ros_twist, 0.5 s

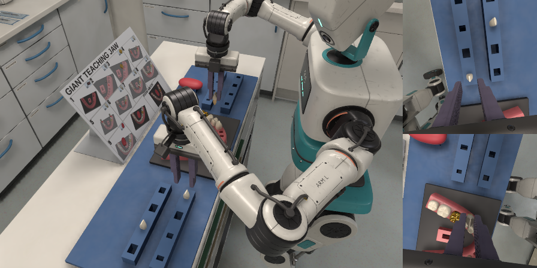R 410 -55 143, 1 -1 -100, -100 5 -1, 16. L 434 297 126, 0 0 -100, 99 -13 0, 32. Base. Camera 298 786 799, 13 -70 -70, -98 -19 0

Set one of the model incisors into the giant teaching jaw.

right_twist: {linear: {x: -0.075, y: 0.187, z: -0.018}, angular: {x: 0.00, y: 0.00, z: 0.17}}
right_gripper: {position: 0.000}
left_twist: {linear: {x: 0.000, y: 0.000, z: 0.000}, angular: {x: 0.00, y: 0.00, z: 0.00}}
left_gripper: {position: 0.032}
cmd_vel: {linear: {x: 0.000, y: 0.000}, angular: {z: 0.000}}
